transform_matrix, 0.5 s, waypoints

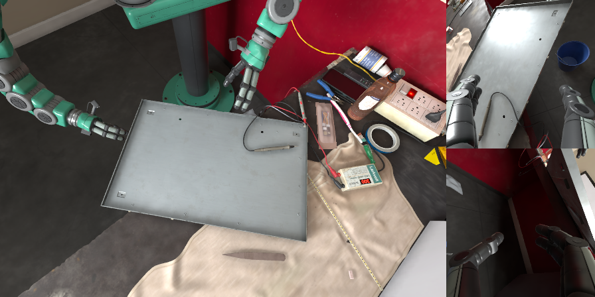R 480 -481 661, 61 72 -33, 57 -11 82, 53, tips 0 -37 146, 12 32 147, -12 33 147. L 636 -111 872, 23 -62 -75, -89 19 -43, 126, tips 0 75 145, 12 -74 147, -12 -74 147. Camera 978 -338 1395, -34 20 -92, 46 89 2
right matrix: -0.555 0.567 0.609 0.480 0.684 -0.107 0.722 -0.481 0.474 0.817 -0.329 0.661; gripper: 0.053; thumb: 0.000 -0.037 0.146; index: 0.012 0.032 0.147; middle: -0.012 0.033 0.147
left matrix: -0.403 -0.885 0.232 0.636 -0.765 0.187 -0.616 -0.111 0.501 -0.426 -0.753 0.872; gripper: 0.126; thumb: 0.000 0.075 0.145; index: 0.012 -0.074 0.147; middle: -0.012 -0.074 0.147

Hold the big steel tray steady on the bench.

right matrix: -0.790 0.210 0.576 0.568 0.613 0.264 0.744 -0.507 0.004 0.941 -0.337 0.765; gripper: 0.050; thumb: 0.000 -0.035 0.146; index: 0.012 0.032 0.146; middle: -0.012 0.033 0.146
left matrix: 0.064 -0.991 0.121 0.679 -0.883 -0.113 -0.456 -0.099 0.465 -0.078 -0.882 0.889
